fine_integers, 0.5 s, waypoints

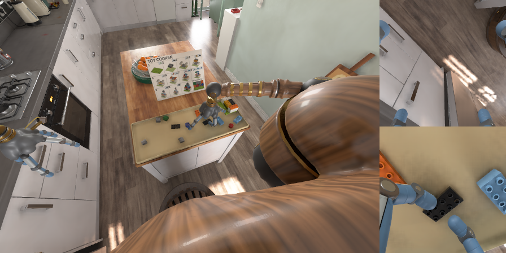R 506 -355 22, -1 0 -100, -99 -10 1, 31, tips 0 -26 163, 146 0 158, 0 25 163, -146 0 157. L 579 503 163, 0 0 -100, 0 -100 0, 195, tips 0 110 179, 110 0 179, 0 -110 179, -110 0 179. Camera 98 -28 766, 48 -22 -85, -42 -91 0
50605,-35499,2211,23295,-21012,-77,3124,0,-2565,16263,14596,-3,15758,-13,2520,16294,-14575,-16,15736,57907,50306,16263,-31412,-7,37,19540,0,10972,17885,10973,3,17884,0,-10971,17885,-10983,3,17879

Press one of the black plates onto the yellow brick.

50630,-35436,1051,23314,-21020,-39,3116,0,-2421,16266,14605,-3,15749,-13,2384,16303,-14503,-18,15816,57907,50304,16263,-31409,-5,23,19540,0,10972,17885,10973,3,17884,0,-10972,17885,-10983,3,17879
